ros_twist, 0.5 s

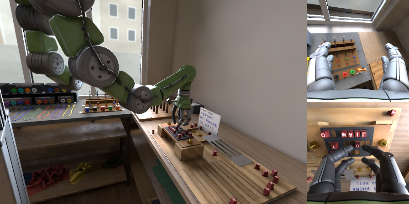R 581 -171 120, 1 4 -100, 34 94 5, 21, tips 18 -18 147, 18 18 146, -18 17 146, -18 -17 146. L 498 572 352, 59 52 -62, 78 -57 26, 126, tips 18 74 147, 18 -74 147, -18 -74 147, -18 74 147. Base. Camera 3 -591 425, 65 71 -27, 75 -66 5

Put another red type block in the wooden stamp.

right_twist: {linear: {x: 0.000, y: 0.000, z: 0.022}, angular: {x: 0.00, y: 0.00, z: 0.00}}
right_gripper: {position: 0.021}
right_thumb: {thumb_x: 0.000, thumb_y: 0.000, thumb_z: 0.000}
right_index: {index_x: 0.000, index_y: 0.000, index_z: 0.000}
right_middle: {middle_x: 0.000, middle_y: 0.002, middle_z: 0.000}
right_ring: {ring_x: 0.000, ring_y: 0.000, ring_z: 0.000}
left_twist: {linear: {x: 0.000, y: 0.000, z: 0.000}, angular: {x: 0.00, y: 0.00, z: 0.00}}
left_gripper: {position: 0.126}
left_thumb: {thumb_x: 0.000, thumb_y: 0.000, thumb_z: 0.000}
left_index: {index_x: 0.000, index_y: 0.000, index_z: 0.000}
left_middle: {middle_x: 0.000, middle_y: 0.000, middle_z: 0.000}
left_ring: {ring_x: 0.000, ring_y: 0.000, ring_z: 0.000}
cmd_vel: {linear: {x: 0.000, y: 0.000}, angular: {z: 0.000}}
